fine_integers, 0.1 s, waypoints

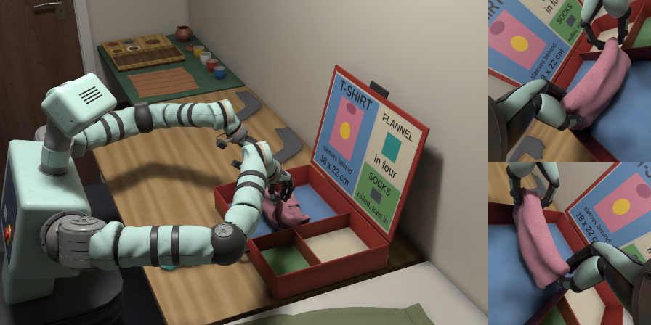R 663 -80 904, -1 3 -100, 93 36 0, 15, tips 13 25 104, 17 52 106, 4 53 105. L 663 75 906, -1 -2 -100, -93 37 0, 15, tips 13 -24 104, 18 -52 105, 3 -52 105. Base. Camera 44 -1393 1882, 32 80 -51, 93 -38 -2
66285,-8033,90382,-17637,-25725,-266,1535,1290,2471,10424,1728,5222,10568,383,5311,10524,66278,7510,90604,17526,-25858,205,1541,1292,-2400,10435,1791,-5171,10473,342,-5230,10498,0,0,0

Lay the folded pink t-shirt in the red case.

67305,-9095,92638,-17065,-25775,-274,1401,1281,2519,10374,1727,5178,10559,382,5305,10459,67283,8785,92834,17213,-25897,390,1384,1274,-2515,10419,1788,-5205,10468,340,-5228,10471,0,-15,-5
